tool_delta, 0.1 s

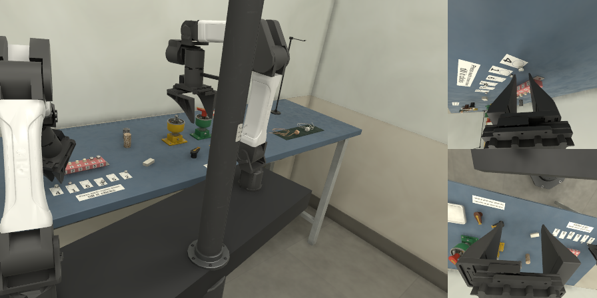R -20 348 962, 5 100 -4, -66 1 -75, 75. L -400 528 808, 6 84 54, -99 -2 14, 24. Camera 554, 6 42 91, 99 -13 0

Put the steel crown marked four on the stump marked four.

R500500500500500500500 L506500505500502500500
